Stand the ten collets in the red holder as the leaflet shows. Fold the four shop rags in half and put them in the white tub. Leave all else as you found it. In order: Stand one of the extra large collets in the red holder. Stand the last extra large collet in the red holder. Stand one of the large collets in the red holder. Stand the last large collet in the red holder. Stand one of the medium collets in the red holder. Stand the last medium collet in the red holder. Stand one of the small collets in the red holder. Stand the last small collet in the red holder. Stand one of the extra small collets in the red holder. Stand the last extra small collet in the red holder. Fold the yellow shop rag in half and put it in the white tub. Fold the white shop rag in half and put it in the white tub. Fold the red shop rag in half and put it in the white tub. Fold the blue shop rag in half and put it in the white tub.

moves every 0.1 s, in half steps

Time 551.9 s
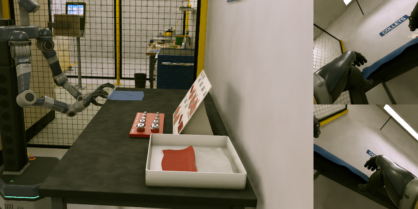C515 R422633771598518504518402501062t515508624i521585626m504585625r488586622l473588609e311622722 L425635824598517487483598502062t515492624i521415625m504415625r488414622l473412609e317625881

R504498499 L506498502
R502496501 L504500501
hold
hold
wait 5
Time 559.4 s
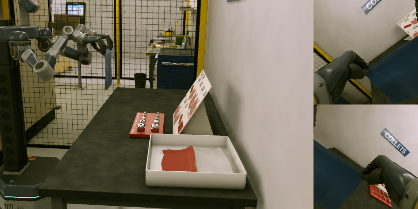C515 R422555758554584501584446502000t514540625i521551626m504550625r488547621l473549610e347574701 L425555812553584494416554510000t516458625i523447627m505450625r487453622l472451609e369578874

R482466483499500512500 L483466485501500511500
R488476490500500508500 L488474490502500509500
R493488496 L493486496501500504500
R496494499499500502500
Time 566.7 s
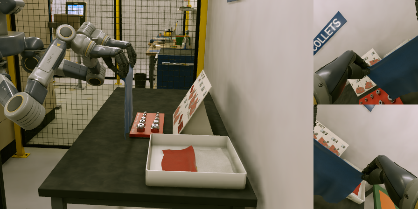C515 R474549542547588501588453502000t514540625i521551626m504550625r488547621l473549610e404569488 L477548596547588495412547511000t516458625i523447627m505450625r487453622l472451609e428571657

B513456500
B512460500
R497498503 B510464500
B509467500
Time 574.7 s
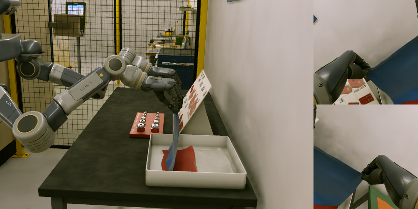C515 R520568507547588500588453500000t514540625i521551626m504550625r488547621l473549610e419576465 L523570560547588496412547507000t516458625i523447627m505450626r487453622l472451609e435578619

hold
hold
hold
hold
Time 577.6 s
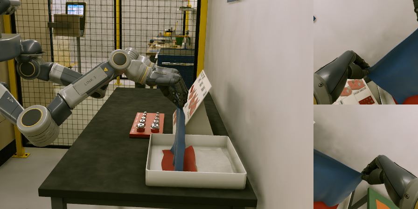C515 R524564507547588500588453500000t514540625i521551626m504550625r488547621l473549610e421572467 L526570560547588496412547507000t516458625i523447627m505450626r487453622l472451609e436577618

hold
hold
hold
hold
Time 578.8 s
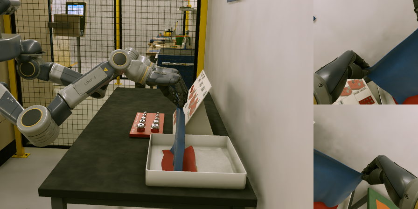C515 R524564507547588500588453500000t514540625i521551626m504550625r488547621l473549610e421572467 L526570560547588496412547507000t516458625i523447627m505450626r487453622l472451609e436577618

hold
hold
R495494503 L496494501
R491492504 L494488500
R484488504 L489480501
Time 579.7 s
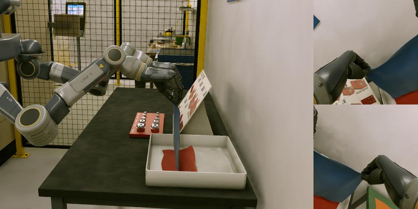C515 R519561508547588500588453499000t514540625i521551626m504550625r488547621l473549610e421571466 L522565560547588497412547506000t516458625i523447627m505450626r487453622l472451609e436574618

R476494504500502500500 L479484502
R477496502500504500500 L474488503
R476496504e496498493 L474492503
R476498504 L474496503
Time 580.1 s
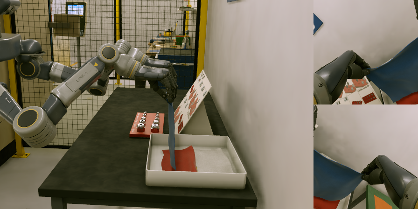C515 R514560508547588499588453497000t514540625i521551626m504550625r488547621l473549610e419572464 L518562560547588497412547506000t516458625i523447627m505450626r487453622l472451609e436574619

R477498502499502502500 L473498501499498502500
R479498502 L475498501
R481498503500502500500 L477498500
R485498502 L483498502
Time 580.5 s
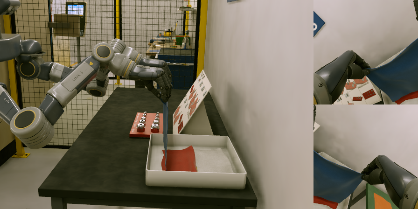C515 R510560508547588498588453496000t514540625i521551626m504550625r488547621l473549610e418572463 L513562560547588497412547505000t516458625i523447627m505450626r487453622l472451609e436575620

R489498503 L487498503
R493498502
hold
hold
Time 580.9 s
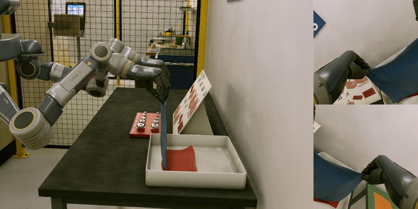C515 R509560508547588498588453496000t514540625i521551626m504550625r488547621l473549610e418573463 L511562560547588497412547505000t516458625i523447627m505450626r487453622l472451609e436576620

hold
hold
hold
hold
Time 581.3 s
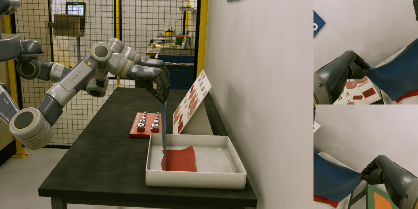C515 R509560508547588498588453496000t514540625i521551626m504550625r488547621l473549610e418573463 L511562560547588497412547506000t516458625i523447627m505450626r487453622l472451609e436576620

hold
hold
hold
hold
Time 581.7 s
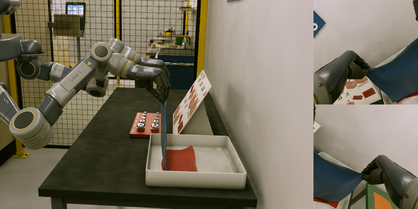C515 R509560508547588498588453496000t514540625i521551626m504550625r488547621l473549610e418573463 L511562560547588497412547506000t516458625i523447627m505450626r487453622l472451609e436576620

hold
hold
hold
hold
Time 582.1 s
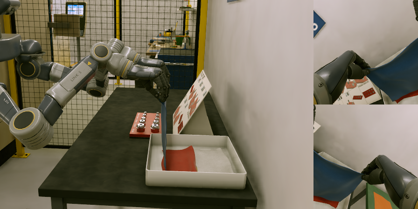C515 R509560508547588498588453496000t514540625i521551626m504550625r488547621l473549610e418573463 L511562560547588497412547506000t516458625i523447627m505450626r487453622l472451609e436576620

hold
hold
R497504503 L497504503
R498512506 L498512506
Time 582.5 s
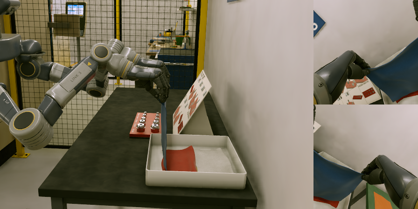C515 R509561509547588498588453496000t514540625i521551626m504550625r488547621l473549610e418573463 L511563560546588497412547506000t516458625i523447627m505450626r487453622l472451609e436576620

R502518507 L502518509
R504522507 L506522510
R509522507 L512522510
R515518506 L517518507
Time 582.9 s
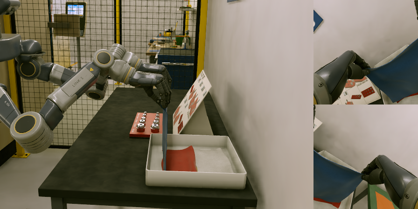C515 R511566510546589498588454496000t514540625i521551626m504550625r488547621l473549610e418576464 L514567562547588497412547506000t516458625i523447627m505450626r487453622l472451609e434579622

R522512504 L522512504
R525508501 L524508503e502492501
R525506501 L525506501
R525506501501500498500 L523506500501500498500
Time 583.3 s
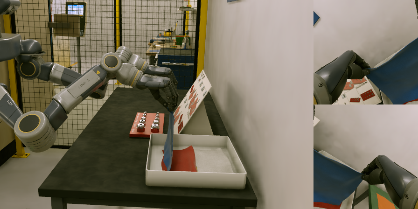C515 R517568510546589498588454496000t514540625i521551626m504550625r488547621l473549610e419576466 L519570562546589497412546506000t516458625i523447627m505450626r487453622l472451609e435578621

R523508500e506498508 L523506498
R521510498e507494506 L523508500
R521510500 L520510501
R518508501 L516510500
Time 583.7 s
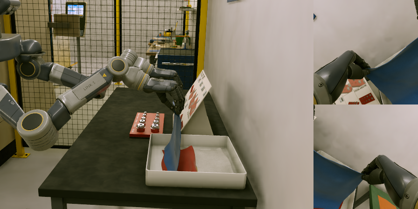C515 R522571510547588498588453496000t514540625i521551626m504550625r488547621l473549610e420575468 L524572562547588497412547506000t516458625i523447627m505450626r487453622l472451609e435578620

R512506501 L512506501
R508504500 L508504500
hold
hold
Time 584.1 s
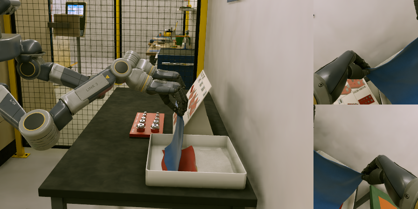C515 R524572510547588498588453496000t514540625i521551626m504550625r488547621l473549610e421576469 L527573562547588497412547506000t516458625i523447627m505450626r487453622l472451609e435578619

hold
hold
hold
R502504501 L502504501
R508510502 L506510502
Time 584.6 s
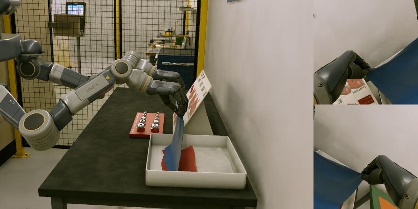C515 R525573509547588498588453496000t514540625i521551626m504550625r488547621l473549610e421576469 L527574562547588497412547506000t516458625i523447627m505450626r487453622l472451609e435578619

R514516502 L510518501
R516520500 L514522502499500502500
R518524501499498502500 L516524500
R518524501 L515524500
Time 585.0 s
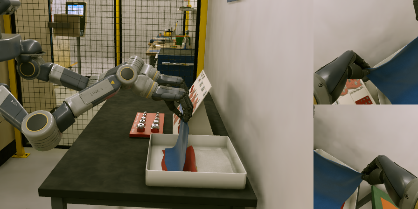C515 R529578510546589499589454497000t514540625i521551626m504550625r488547621l473549610e422577471 L531579561546589497411546506000t516458625i523447627m505450626r487453622l472451609e435579618

R516522500 L515524500
R516522500 L512524501
R516524500500498500500 L512526501499498502500
R516524500 L512526501
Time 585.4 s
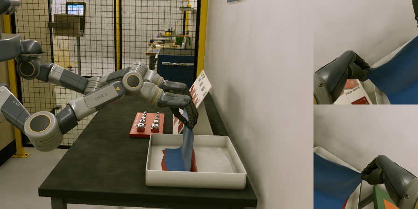C515 R533583509546589499589454498000t514540625i521551626m504550625r488547621l473549610e423578473 L534585561545589497411545505000t516458625i523447627m505450626r487453622l472451609e435580616

R516524500499498502500 L512524501
R515526500 L512526501
R515526500 L510526501500500500500
R513526499500498500500e506498508 L508526500
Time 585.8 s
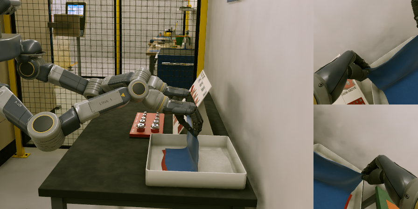C515 R537589509545589499589455498000t514540625i521551626m504550625r488547621l473549610e424579475 L537591561545589498411545505000t516458625i523447627m505450626r487453622l472451609e434581615

R513526499 L508526500
R513524499 L510526501499500502500
R512524501 L510524501
R510520501500498500500 L508520500
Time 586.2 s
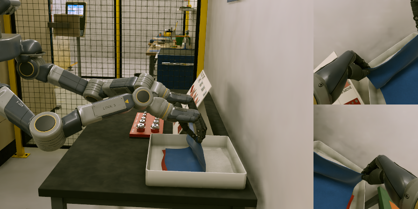C515 R541595509544590500590456499000t514540625i521551626m504550625r488547621l473549610e424580477 L540597561544590497410544505000t516458625i523447627m505450626r487453622l472451609e434582613

R506516500 L504516501
R504510501500500500500 L502512501
hold
R499498502500500500500
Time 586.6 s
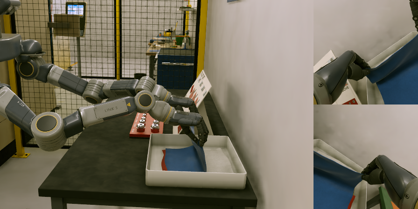C515 R542598509544590500590456500000t514540625i521551626m504550625r488547621l473549610e425580478 L541599561544590497410544505000t516458625i523447627m505450626r487453622l472451609e434582612

hold
hold
hold
hold
hold
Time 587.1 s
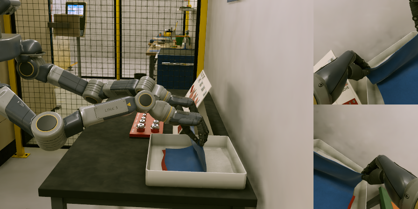C515 R542597509544590500590456500000t514540625i521551626m504550625r488547621l473549610e425580478 L541599561544590497410544505000t516458625i523447627m505450626r487453622l472451609e434582612

R489500501 L491500502
R483504502 L485504502e500502508
R477508502499500502500 L479508502499500502500
R471512500 L473508501
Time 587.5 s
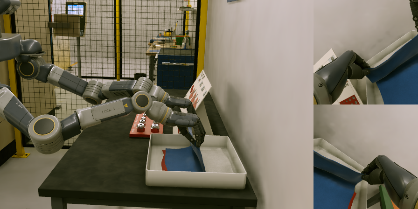C515 R539599509543590500590457500000t514540625i521551626m504550625r488547621l473549610e423582477 L538601561543590497410543505000t516458625i523447627m505450626r487453622l472451609e433583614

R469512500499500502500 L472512503
R468512502 L473512501501500502500
R471514500 L475514501
R473518501499500502500 L477514502
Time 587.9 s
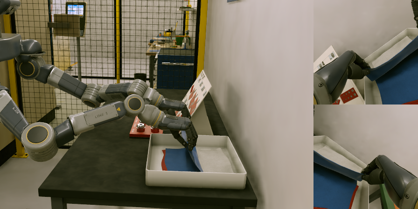C515 R532602509543590500590457500000t514540625i521551626m504550625r488547621l473549610e419587473 L533604561542591498410543505000t516458625i523447627m505450626r487453622l472451609e431588617

R475520501 L477520502499500502500
R477520502501498502500 L479520500
R479522500e488510490 L481520501499500502500
R479524500499500502500 L481522501
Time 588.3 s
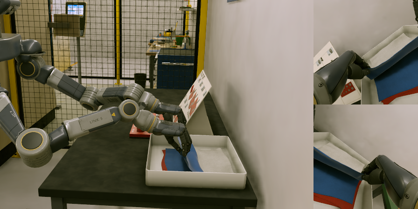C515 R528608509542591500591458500000t514540625i521551626m504550625r488547621l473549610e416591471 L528609561541591497409542505000t516458625i523447627m505450626r487453622l472451609e429592618

R481524501499500502500 L483524502
R481526501 L485524500499500502500
R483526502499500502500 L485524500
R485526500 L487524501501500502500
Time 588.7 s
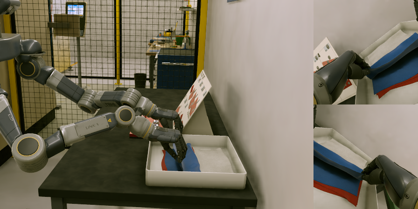C515 R524614509540592500592460500000t514540625i521551626m504550625r488547621l473549610e412595471 L526614561540591497409540505000t516458625i523447627m505450626r487453622l472451609e427596619

R487528501499500502500 L489526501
R487528501 L489526501
R489526501 L491524502
R492522500 L494520500499500502500
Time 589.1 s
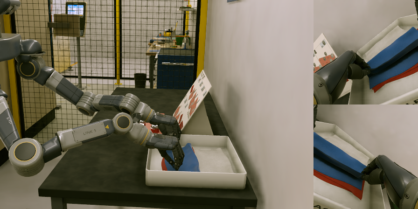C515 R522620509540592500592460500000t514540625i521551626m504550625r488547621l473549610e410598471 L524620561539592498408540505000t516458625i523447627m505450626r487453622l472451609e425599619

R494518500499500502500 L496516501e501498502
R496512501 L496510501
hold
R498500501 L498500501
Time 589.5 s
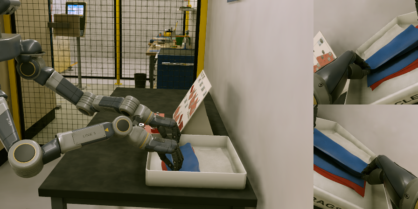C515 R522622508539592500592461500000t514540625i521551626m504550625r488547621l473549610e409600471 L524622561539592498408539505000t516457625i523447627m505450626r487453622l472451609e425599620

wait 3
Rt502515495i499492497m500497499r500501500l499501500 Lt501486495i498510496m500502498r500498500l500499500
Rt501504497i500502500m500504499r499508501l500505500 Lt500497498i498501499m499495500r500492500l499494500
Rt501492499i500511500m500512500r500512500l499515500 Lt500510499i499490500m499488500r500485500l500484500
Rt501488499i500514500m500515500r500517501l500516500 Lt500515500i499489500m500488500r500482501
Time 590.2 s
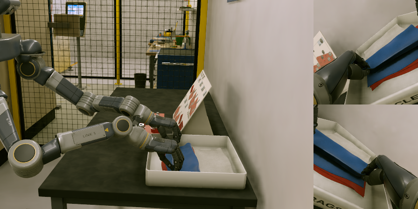C515 R522622508539592500592461500000t514540624i521553626m504554625r487554622l472555610e409600471 L524622561539592498408539505000t515458624i521444627m504445625r487446622l471445609e425599620

Rt501487501i499515499m500513501r500511500 Lt500516500i499486499m500488500r500489500
Rt500493500i500508499m500506500r500507500l500506500 Lt500508500i500495499m500494500r500495500l501494500
Rt500498500m500501500
Ri500499500
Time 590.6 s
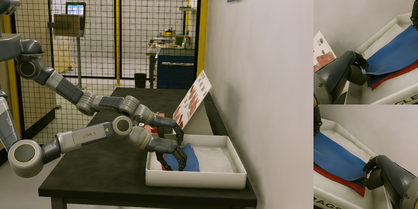C515 R522622508539592500592461500023t515528624i521566625m504566625r487566622l472567610e409600471 L524622561539592498408539505023t515472624i521434626m504434625r487435622l472432609e425599620

Li500501500
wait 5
R496498501 L496498501
R493498502 L491498502
R489496501 L487498503
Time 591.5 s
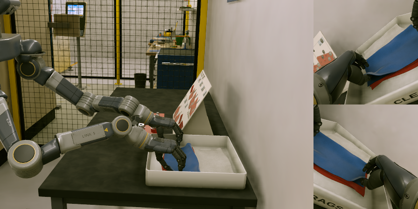C515 R521622509539592500592461500022t515528624i521565625m504565625r487566622l472568610e409600471 L523622561539592498408539505023t515472624i521434626m504434625r487434622l473432609e424599620

R483494502 L483496502
R481494501 L481494503
R481496501 L479494502
R483496502 L479496502
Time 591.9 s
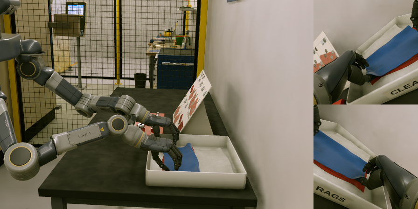C515 R517621509539592500592461500022t515528624i521565625m504565625r487566622l472568610e406601470 L519621561539592498408539505023t515472624i521434626m504434625r487434622l473432609e423601622

R485496502e494498492 L481496501
R487496503 L485496502
R489496501 L489496501
R491498502 L491498502
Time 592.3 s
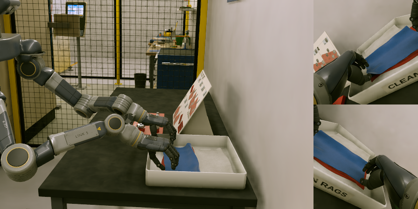C515 R515621509539592500592461500022t515528624i521565625m504565625r487566622l472568610e405602469 L516621561539592498408539505023t515472624i521434626m504434625r487434622l473432609e421603623

hold
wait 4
L498498499
hold
hold
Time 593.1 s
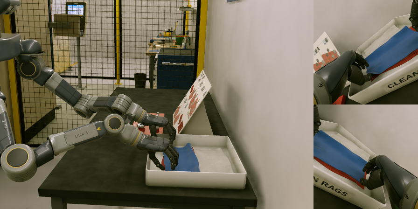C515 R515621509539592500592461500022t515528624i521565625m504565625r487566622l472568610e405602469 L516621561539592498408539505023t515472624i521434626m504434625r487434622l473432609e421603623

hold
R498496501501500504500 L498496501501502504500
R496492499500500508500 L495496503501502511500
R494490498500500515500 L493494502501502519500
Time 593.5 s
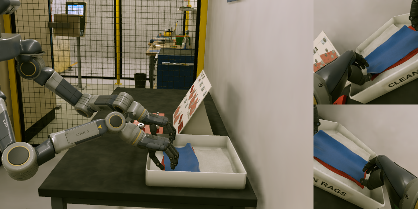C515 R514620509534594500594466500022t515528624i521565625m504565625r487566622l472568610e406600469 L515621561533594498406533506023t515472624i521434626m504434625r487434622l473432609e422602622

R494490500499498518500 L489496501502502523500
R494490500500498516500 L489494501500504521500
R494490500500500515500 L489496501502504517500
R494492500 L491496502
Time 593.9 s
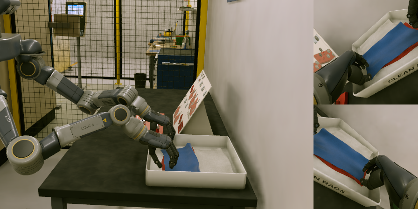C515 R513619508523597500597477501022t515528624i521565625m504565625r487566622l472568610e410595468 L513620561519598499402519509023t515472624i521434626m504434625r487434622l473432609e425597621

R496494501 L491496502
R496496501
hold
hold
hold
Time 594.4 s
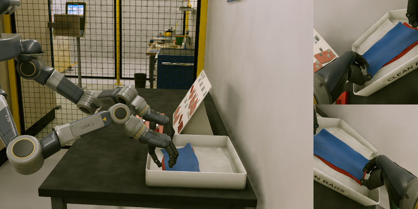C515 R513618508523597500597477501022t515528624i521565625m504565625r487566622l472568610e410595468 L512620562519598499402519509023t515472624i521434626m504434625r487434622l473432609e425597621

R498486501499500502500 L498486499499500502500
R496472501 L498470499
R494454500499498502500 L500452500500502500500
R492444500499498504500 L498442499e521468500
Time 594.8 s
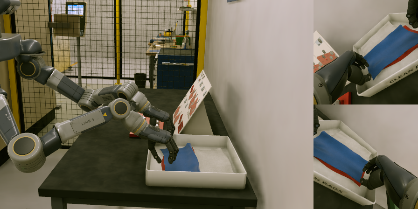C515 R512613508522598500598478501022t515528624i521565625m504565625r487566622l472568610e412592468 L512614561518598498402519509023t515472624i521434626m504434625r487434622l473432609e427595621

R489440501e519462491 L498436499499502502500
R487442501501500504500 L496438501
R488446499501500504500 L494442498499502502500
R489450501499498504500 L496448499
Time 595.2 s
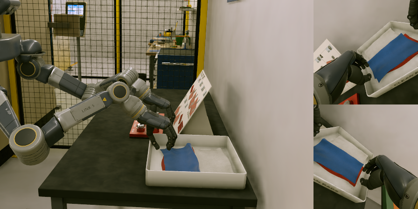C515 R510600508519598500598481501022t515528624i521565625m504565625r487566622l472568610e415585466 L512601561517598498402517510023t515472624i521434626m504434625r487434622l473432609e431588620

R491462502 L496458501
R494472500 L496470501500502500500
R496486501 L498484501
hold
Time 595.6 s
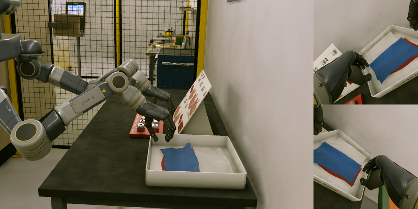C515 R509594508518598500598482502022t515528624i521565625m504565625r487566622l472568610e416582465 L512595561517599498402517512023t515472624i521434626m504434625r487434622l473432609e433585620

hold
R489494503t500495500i500505500m500505500r500505500l500505500 L488496505t500505500i500495500m500496500r500495500l500495500
R478490504t500487500i500513500m500513500r500511500l500513500 L478490513t500513500i500487500m500487500r500486500l500487500
R466484509t500479500i500521500m500516500r500518500l500521500 L467486520t500521500i500480499m500484500r500479500l499480500
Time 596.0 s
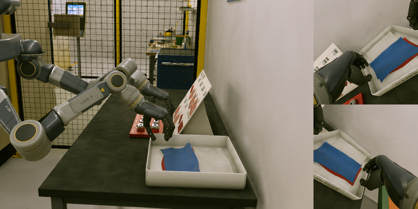C515 R507594508518598500598482502032t515523624i521570625m504570625r487571622l472573610e416582465 L510594562517598498402517512033t515477624i521429626m504430625r487429622l472427610e432585621

R459480512t500475500i500525500m500521501r500523500l499523497 L460482524t500525501i500475500m500479501r500481501l499477497
R457480513499500502500t500475500i500523500m500527500r500523501l500520494 L456482525t500525500i500477500m500474500r500479500l500479493
R455480512501500502500t500479499i500520499m500524500r500520500l501514493e494494490 L456480525t500520498i500480498m500476499r500479499l501488495e493504525
R457480513l501508496e493494488 L456480525i500489498m500485499l501492496
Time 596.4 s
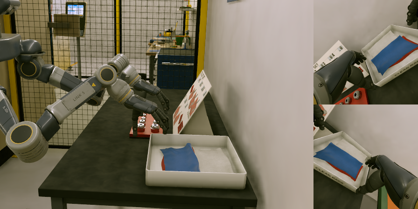C515 R498589511517599500598483502093t515493624i521600625m504601626r487599623l472599605e414583463 L501590567517598497402518512093t515507624i521399625m504400626r487401623l472402605e430588626

R457480513r500508499l500505497 L456482525l500494497
R455480512 L456482525
R455480512 L458480526t500501500r500499500
R457482513 L458480526
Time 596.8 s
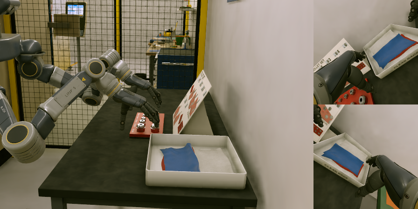C515 R489585513517599501598483502096t515488623i521605624m504606626r487606622l473602604e412582461 L492586572517598497402518512096t515512623i521394624m504394625r487394622l472396602e428589631

R457482513 L456480525
R456480511 L456480523
R456480511e500488494 L456482523
R457480513 L456482525
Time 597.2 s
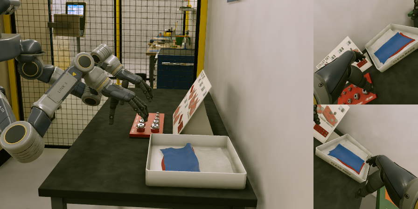C515 R479581516517599501598483502096t515488623i521605624m504606626r487607622l473602604e412581460 L482582578517598498402518512096t515512623i521394624m504394625r487393622l472396602e427590634

R457480513 L458480526
R459482512 L461482522e498492516
R464484511 L464484519
R471488508 L473488515
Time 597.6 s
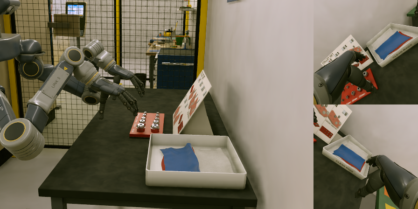C515 R471578518517599501598483502096t515488623i521605624m504606626r487607622l473602604e413579460 L474578583517598498402518511096t515512623i521394624m504394625r487393622l472396602e426590638

R479490507 L480490511
R489494503
R496498501 L495498503
hold
